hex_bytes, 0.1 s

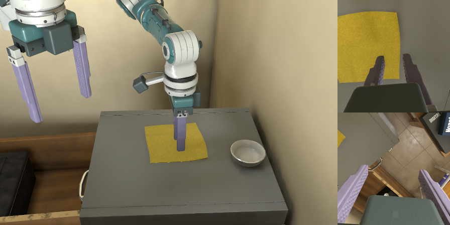R -171 307 452, 0 100 0, -68 0 -73, 80. L 22 513 597, 0 100 0, 15 0 -99, 28. Camera 570, 0 59 81, 100 0 0

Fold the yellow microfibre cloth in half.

800800800800800800000800800800800800800A4F
